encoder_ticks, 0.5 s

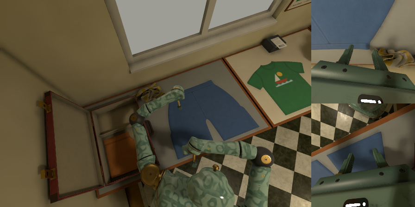R joints 129 -6 -91 106 -102 99 -136, 355 94 118, -1 -2 -100, -58 81 -1, 54. L joints 107 49 -76 89 112 -117 106, 654 327 111, 25 14 -96, -48 88 0, 54. Torso joints 141. Base. Camera 192 175 1110, 34 24 -91, 44 -90 -7
3513,1982,1010,3251,889,3177,497,54,3260,2600,1183,3061,3318,712,3252,54,141,0,0,2048

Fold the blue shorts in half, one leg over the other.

3443,1877,937,3208,835,3095,480,54,3182,2546,1181,2946,3116,838,3238,54,141,0,0,2048
